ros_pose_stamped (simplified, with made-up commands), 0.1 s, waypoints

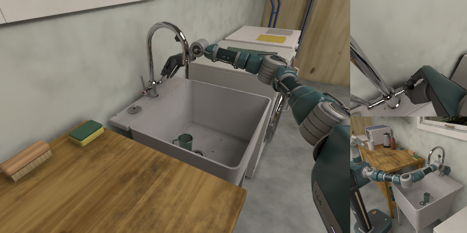R 581 -660 397, 59 34 -73, 45 -89 -5, 1, tips 14 44 122, 22 50 125, 3 69 128, -12 47 121, -27 50 110. Camera 383 299 812, 13 -81 -57, -99 -14 -2
pose: {position: {x: 0.5807, y: -0.6600, z: 0.3974}, orientation: {x: -0.907, y: -0.208, z: -0.350, w: 0.110}}
gripper: {position: 0.0006}
thumb: {thumb_x: 0.0145, thumb_y: 0.0436, thumb_z: 0.1224}
index: {index_x: 0.0221, index_y: 0.0496, index_z: 0.1254}
middle: {middle_x: 0.0033, middle_y: 0.0689, middle_z: 0.1278}
ring: {ring_x: -0.0120, ring_y: 0.0467, ring_z: 0.1213}
little: {little_x: -0.0272, little_y: 0.0498, little_z: 0.1096}

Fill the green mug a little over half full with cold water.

pose: {position: {x: 0.5645, y: -0.6611, z: 0.3846}, orientation: {x: -0.907, y: -0.202, z: -0.350, w: 0.114}}
gripper: {position: 0.0001}
thumb: {thumb_x: 0.0211, thumb_y: 0.0794, thumb_z: 0.0998}
index: {index_x: 0.0183, index_y: 0.0256, index_z: 0.1128}
middle: {middle_x: 0.0044, middle_y: 0.0461, middle_z: 0.1189}
ring: {ring_x: -0.0120, ring_y: 0.0466, ring_z: 0.1213}
little: {little_x: -0.0270, little_y: 0.0507, little_z: 0.1095}
